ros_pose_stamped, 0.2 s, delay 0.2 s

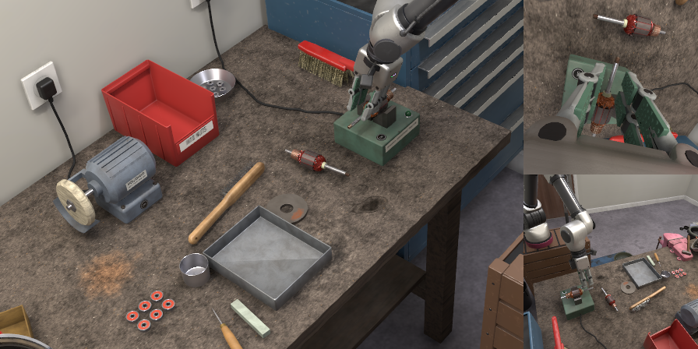R 794 91 948, 27 8 -96, 96 0 27, 26. Camera -141 1230 2127, 55 -49 -68, -73 -68 -11
pose: {position: {x: 0.7939, y: 0.0915, z: 0.9480}, orientation: {x: 0.697, y: 0.703, z: 0.125, w: 0.065}}
gripper: {position: 0.0256}

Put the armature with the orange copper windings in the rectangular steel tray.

pose: {position: {x: 0.8044, y: 0.0970, z: 0.9130}, orientation: {x: 0.697, y: 0.703, z: 0.129, w: 0.065}}
